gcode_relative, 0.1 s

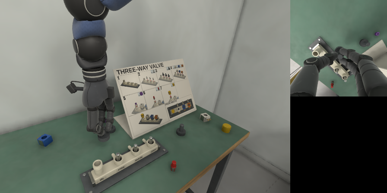R 776 -38 124, 3 -2 -100, 57 -82 3, 2, tips 0 -13 176, 15 12 178, -15 12 178. Base. Camera 412 152 439, 60 -66 -45, -73 -68 2

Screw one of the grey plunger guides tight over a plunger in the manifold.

G91 G1 X-13.3 Y-0.3 Z2.3 A-0.3 B-0.6 C7.6 S0.0
